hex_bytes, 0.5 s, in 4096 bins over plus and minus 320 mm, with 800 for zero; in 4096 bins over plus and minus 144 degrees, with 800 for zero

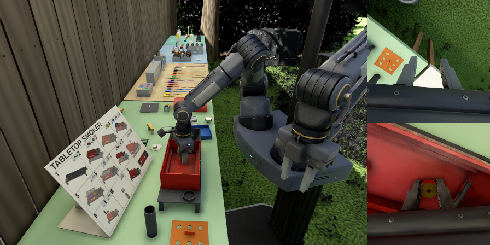R -8 605 781, 0 100 0, -36 0 93, 26. L 257 379 408, 0 100 0, 55 0 -84, 38. Base. Camera 675, 0 48 88, 100 1 0

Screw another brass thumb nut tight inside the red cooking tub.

8007FD7FD7FE8037FDA79802801800800800800A69800800800
